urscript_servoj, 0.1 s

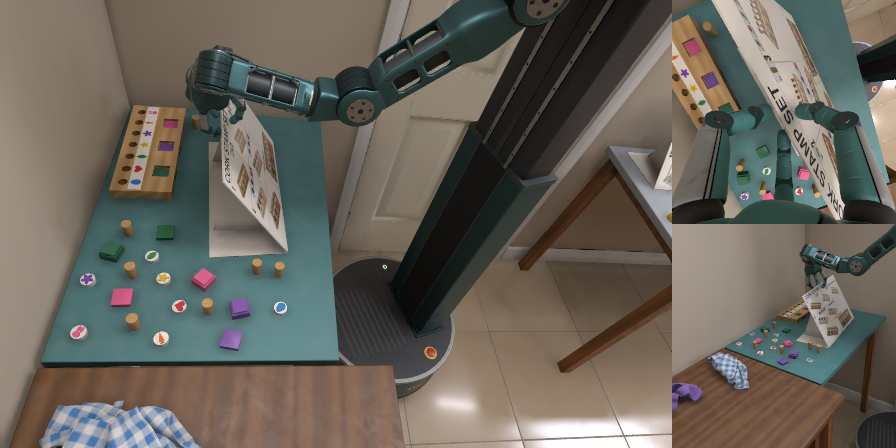R joints 15 40 64 -49 -85 -136, 542 -253 257, -25 -25 -94, -36 92 -15, 32, tips 0 -25 152, 21 12 153, -21 12 153. Torso joints 814. Base. Camera 705 562 919, -35 -54 -77, -91 37 16
servoj([0.2559, 0.7032, 1.1201, -0.8480, -1.4894, -2.3804])
rq_move(199)
set_thumb([0.000, -0.025, 0.152])
set_index([0.021, 0.012, 0.153])
set_middle([-0.021, 0.012, 0.153])
set_torso([0.814])
set_base([0.000, 0.000, 0.0000])

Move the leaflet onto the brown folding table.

servoj([0.2579, 0.7001, 1.1199, -0.8475, -1.4851, -2.3793])
rq_move(216)
set_thumb([0.000, -0.020, 0.152])
set_index([0.016, 0.009, 0.153])
set_middle([-0.016, 0.009, 0.153])
set_base([0.000, 0.000, 0.0001])
